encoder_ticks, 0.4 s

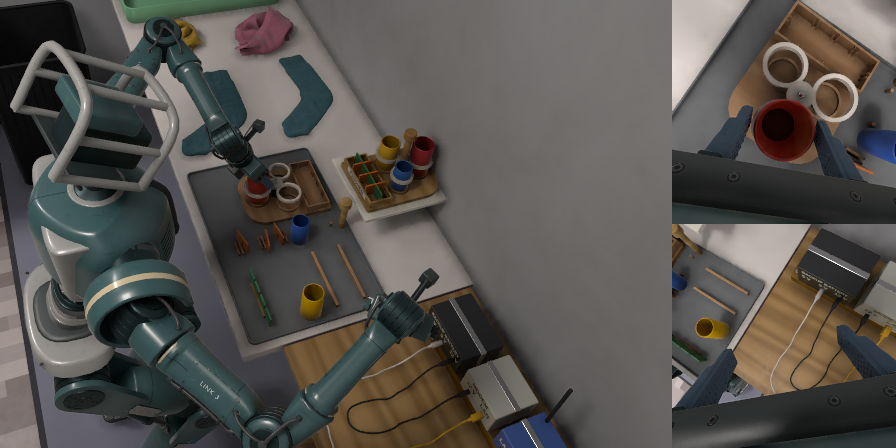R joints 64 60 -27 91 -92 101 -20, 506 -365 279, 35 36 -86, 70 -71 -1, 110. L joints 105 52 -116 132 -121 80 106, 418 218 103, 44 16 -88, 35 -94 0, 67. Torso joints 334. Base. Camera 28 -872 1369, 32 54 -78, 92 -38 11
2771,2735,1746,3085,1004,3203,1818,110,3242,2637,727,3554,674,2953,3257,67,334,0,0,2048

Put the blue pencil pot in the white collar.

2769,2736,1746,3085,1004,3200,1817,110,3299,2607,790,3538,771,2973,3186,67,335,0,0,2048
